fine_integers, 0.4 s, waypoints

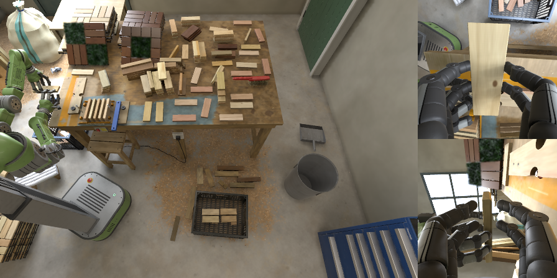R 480 373 878, 87 49 -10, -9 -5 -99, 28, tips 19 -22 147, 18 22 146, -18 22 146, -18 -22 147. L 483 447 881, -9 -5 -99, 86 50 -10, 43, tips 18 29 145, 18 -30 146, -18 -30 146, -18 29 145. Base. Camera 127 -971 2091, 40 20 -89, 47 -88 2
48004,37303,87788,-15019,8753,-7925,2806,1859,-2216,14670,1842,2190,14627,-1842,2164,14617,-1842,-2161,14664,48335,44724,88139,-15456,-26715,1361,4330,1830,2927,14536,1842,-3003,14596,-1842,-3032,14587,-1842,2898,14546,0,0,0

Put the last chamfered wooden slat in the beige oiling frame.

49225,38070,87641,-15040,8753,-7913,1792,1859,-1561,14671,1842,1790,14627,-1842,1764,14617,-1842,-1538,14666,48345,44743,88137,-15457,-26715,1370,2841,1844,299,13556,1842,892,12996,-1842,859,12955,-1842,-897,12954,0,1,-1
